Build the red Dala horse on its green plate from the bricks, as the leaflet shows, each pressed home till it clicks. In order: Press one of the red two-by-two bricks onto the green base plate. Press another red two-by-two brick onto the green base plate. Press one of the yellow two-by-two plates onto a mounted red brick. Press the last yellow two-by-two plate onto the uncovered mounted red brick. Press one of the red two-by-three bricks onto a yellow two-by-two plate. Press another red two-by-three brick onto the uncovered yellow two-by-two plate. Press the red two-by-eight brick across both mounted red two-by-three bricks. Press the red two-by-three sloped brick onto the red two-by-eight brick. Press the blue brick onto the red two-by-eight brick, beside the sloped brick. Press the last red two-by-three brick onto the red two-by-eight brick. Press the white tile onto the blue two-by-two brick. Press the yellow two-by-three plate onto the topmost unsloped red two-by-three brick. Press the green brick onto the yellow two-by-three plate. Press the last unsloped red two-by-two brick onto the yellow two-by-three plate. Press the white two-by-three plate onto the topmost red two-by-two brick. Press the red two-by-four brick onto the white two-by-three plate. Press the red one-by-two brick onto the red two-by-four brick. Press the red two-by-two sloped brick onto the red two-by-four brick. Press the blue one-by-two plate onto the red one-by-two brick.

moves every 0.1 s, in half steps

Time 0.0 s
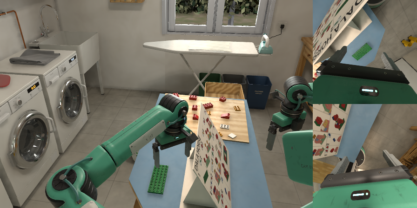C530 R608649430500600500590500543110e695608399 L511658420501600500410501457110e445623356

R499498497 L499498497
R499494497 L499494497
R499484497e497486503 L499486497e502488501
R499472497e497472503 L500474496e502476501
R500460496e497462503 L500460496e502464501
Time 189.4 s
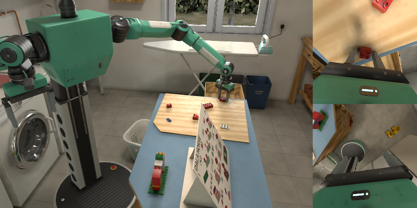C530 R402609418500600500429500430110e310568418 L605707612500600500432500573048e532600642

L497496501500500500460
L497496501500500500460
hold
L498498499
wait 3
L497478501
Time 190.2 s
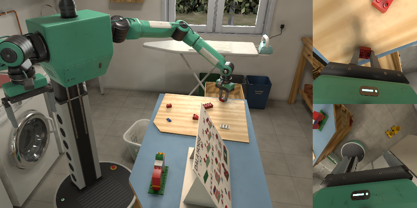C530 R403609418500600500429500430110e310568418 L605706612500600500432499573031e533600642

L494458498
L484440485
L467432468
L442442444500498500500
L421460421500494500500
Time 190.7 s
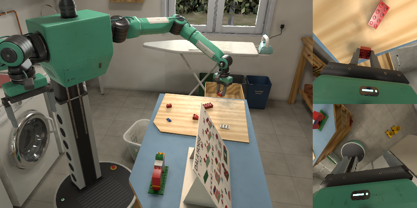C530 R402609418500600500429500430110e310568418 L598693605500600500431500573031e529593649

L411472409500492500500
L409478408500490500500
L409482408500488500500
L409482408498486499500
L409482408497484501500e517502477
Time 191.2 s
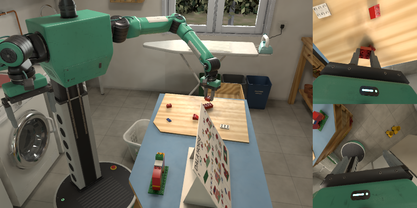C530 R402609418500600500429500430110e310568418 L572687578501600500423500564031e528592651

L409482408499484502500
L411480407500484500500
L408484410500484500500
L410484410500484500500
L411482409500484500500
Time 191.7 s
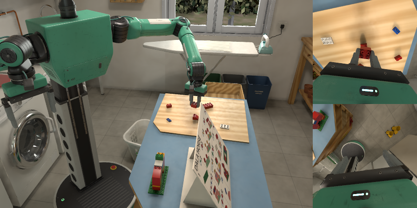C530 R402609418500600500429500430110e310568418 L548682553501600501415500552031e534595641

L411482409497482501500
L411482409498482499500e532520420
L411482409500482500500e533520408
L413482407500482500500e529524400
L419484403500484500500e525528390
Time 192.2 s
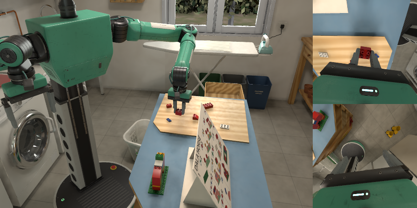C530 R402609417500600500429500430110e310568418 L524678527501600501407500537031e542601619

L428484396498484499500e519526381
L437486389497484501500e511526374
L448488384497486501500e503522368
L455488382500488500500e494518367
L462490381500488500500e487514371
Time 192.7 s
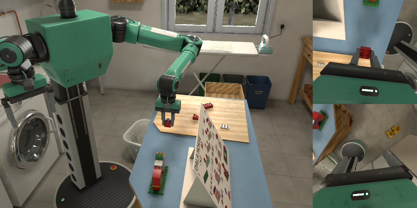C530 R402609417500600500429500430110e310568418 L510675500500600501403500526031e544607585

L465492378498488499500
L467496378498490499500
L470506386498494499500
L477518395
L485528420
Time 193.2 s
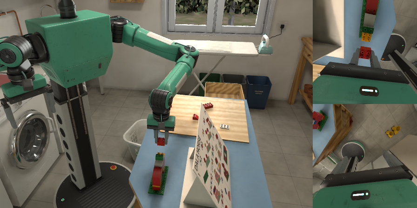C530 R402609417500600500429500430110e310568418 L501677465500600501402500518031e535611554

L491534445
L495528473
L499516491
L502508501
hold
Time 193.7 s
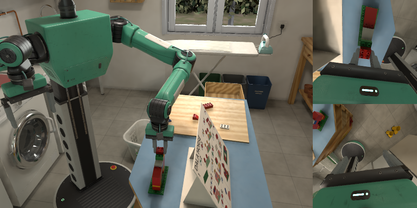C530 R402609417500600500429500430110e310568418 L500682459500600500402500519031e531614546

hold
hold
hold
hold
L502498507
hold
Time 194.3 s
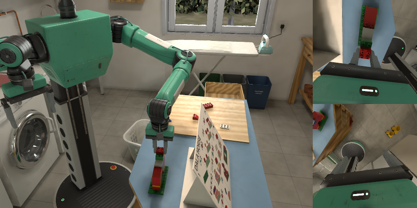C530 R402609417500600500429500430110e310568418 L500682459500600500402500519031e531614547

L500498504500498500500
hold
hold
hold
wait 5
L500500500
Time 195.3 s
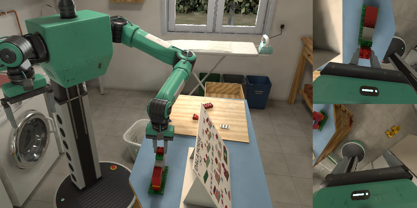C530 R402609417500600500429500430110e310568418 L500682459500600500402500518031e531614547

L500502496
L500502496497500501500
L499500497
L500500500
L499502502500500500500
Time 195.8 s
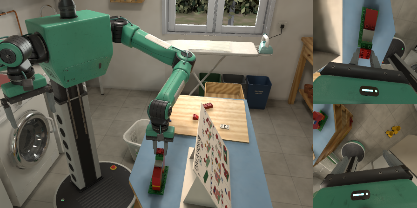C530 R402609417500600500429500430110e310568418 L500683458500600499402500518031e530614546

L500502504
L500504504
L501506503
L499510502
L499514502
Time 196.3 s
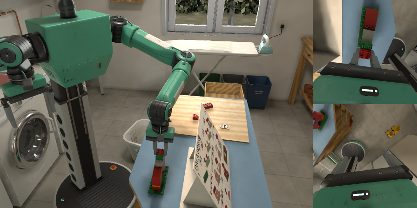C530 R402609418500600500429500430110e310568418 L500684458500600500402500518031e530615546

L499518502
hold
L501514503
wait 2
L499508502
L499502502
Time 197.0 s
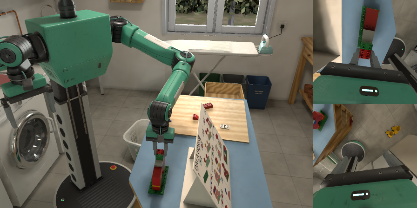C530 R402609417500600500429500430110e310568418 L500685458500600500402500518031e530615546

L499500502
L499498502500500500518
hold
hold
hold
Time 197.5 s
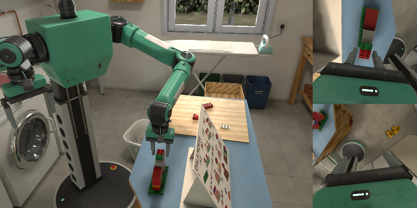C530 R402609417500600500429500430110e310568418 L500685458500600500402500518049e530615546

L500494504
L500480504
L503462510
L507458539
L511466573500496500500
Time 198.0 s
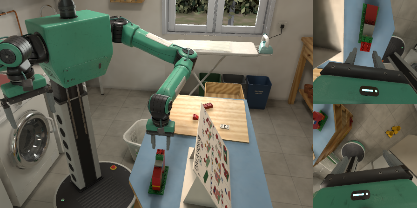C530 R402609417500600500429500430110e310568418 L501678463500600500402500517049e533612549

L512482605500488500500
L508498627500478500500
L502508637500472500500
L498510636500466500500
L496512635502462501500
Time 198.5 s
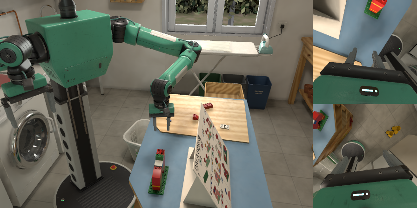C530 R402609417500600500429500430110e310568418 L502678496500600499400500493049e542612578

L496512635502460501500e509496617
L498512636502458501500
L505514634502454501500
L533516622502454501500
L567516600500454500500
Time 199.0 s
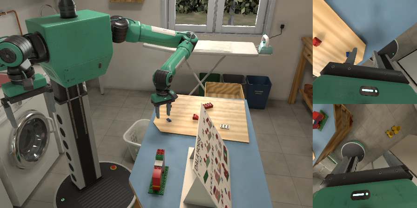C530 R402609417500600500429500430110e310568418 L505681527500600500409500458049e542610612

L599518565500452500500
L619516530502452501500
L629514510502454501500e497484520
L633514505500456500500e501486503
L632514503501458498500
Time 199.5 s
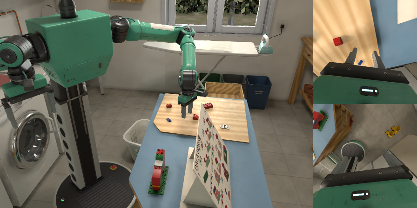C530 R402609417500600500429500430110e310568418 L540686536499600500439500421049e539604626

L631514504501460498500
L631512504499464497500
L631512504499468497500
L630514502501472498500
L626516500501478498500
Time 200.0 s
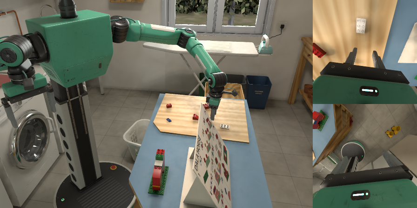C530 R402609418500600500429500430110e310568418 L576691537499600500466500406049e540606620

L606522502501488498500
L580526502
L547526501
L520524499
L504514500
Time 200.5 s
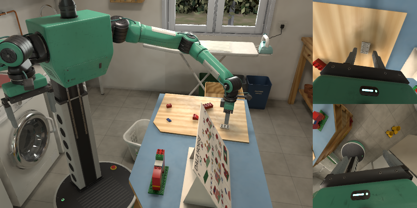C530 R402609418500600500429500430110e310568418 L592697537500600501469500405049e542611610

L500504500
hold
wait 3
L496498499
hold
L496498499
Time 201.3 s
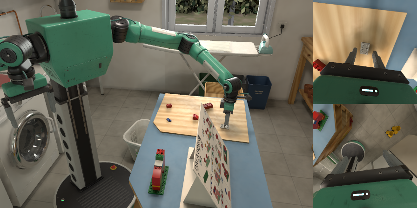C530 R402609417500600500429500430110e310568418 L592698537500600501469501405049e542611610

hold
hold
hold
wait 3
L499510502498500499500
L500522504
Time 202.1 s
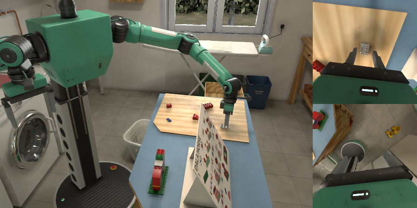C530 R402609417500600500429500430110e310568418 L592698537500600500469500405049e542611610

L499528504499498502500
L499528502
L500526500
L499520502
L497512501
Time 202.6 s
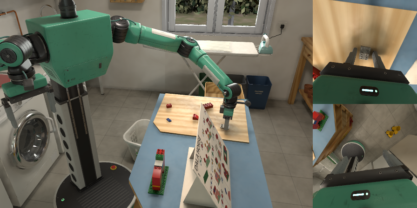C530 R402609417500600500429500430110e310568418 L592706537499600500470500405049e541615607

L499504502
L499500502
hold
L497498501498500499460
L497498501498500499460
